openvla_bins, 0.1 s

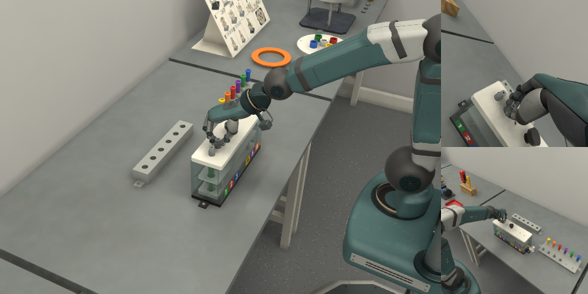R -6 -16 1273, -15 72 68, -97 -25 5, 5, tips 14 36 123, 24 54 125, 6 57 125. Base. Camera 938, 2 -79 -62

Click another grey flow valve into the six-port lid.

129 125 125 128 128 128 11 127 125 128 128 130 128 128 130 128 128 128 128
